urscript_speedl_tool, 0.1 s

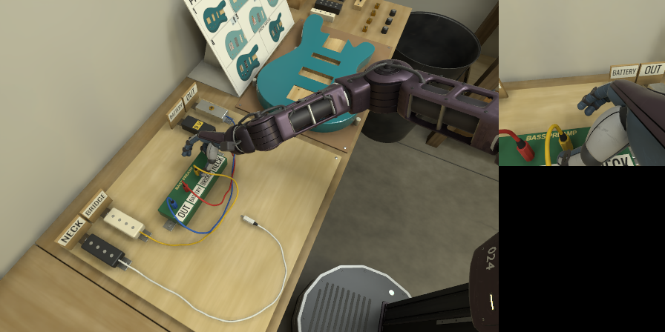R -123 601 366, -54 74 -40, -60 -1 80, 57, tips 13 5 104, 20 75 105, 5 75 105, -8 34 55, -18 33 50. Base. Camera 656, 1 86 51, 100 -1 0

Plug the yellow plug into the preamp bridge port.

speedl(in_tool([0.019, -0.015, 0.001, 0.03, -0.31, 0.02]), a=5)
rq_move(99)
set_thumb([0.000, 0.010, 0.001])
set_index([0.000, -0.022, 0.000])
set_middle([0.000, -0.015, 0.000])
set_ring([0.000, 0.000, 0.000])
set_little([0.000, 0.000, 0.000])
set_base([0.000, 0.000, 0.00])
